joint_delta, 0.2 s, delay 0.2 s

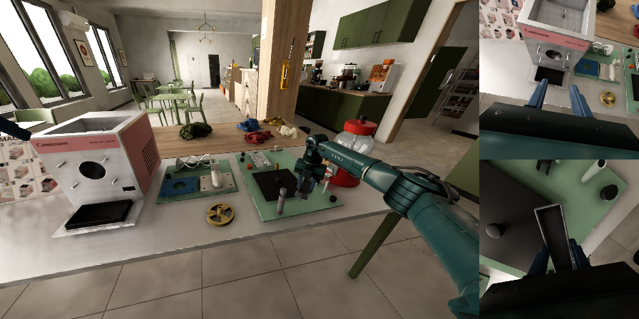R joints 76 43 -73 53 -103 89 53, 583 -404 83, 0 0 -100, -71 -71 0, 40. L joints 147 68 -120 100 -86 76 30, 510 380 413, 64 0 -77, 0 -100 0, 43. Torso joints 378. Base. Camera 117 -18 531, 85 -18 -50, -20 -98 0

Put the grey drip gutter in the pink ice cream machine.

R501496500493500500498461 L498498499498500498499500 B549487500
